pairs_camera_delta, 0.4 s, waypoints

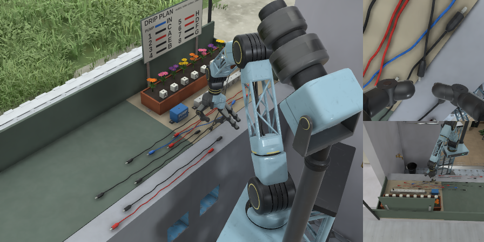R 152 3 2000, -2 79 61, 98 15 -16, 23, tips 0 -24 158, 30 125 157, 0 22 160, -30 124 157. Camera 2276, 0 -76 -65

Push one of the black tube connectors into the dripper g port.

position x=-1 y=+14 z=+10 rotation rx=-2.3 ry=-0.1 rz=+0.6 grip=-1 thumb thumb_x=+0 thumb_y=+0 thumb_z=-1 index index_x=+0 index_y=+0 index_z=+0 middle middle_x=+0 middle_y=+0 middle_z=+0 ring ring_x=+0 ring_y=+0 ring_z=+0
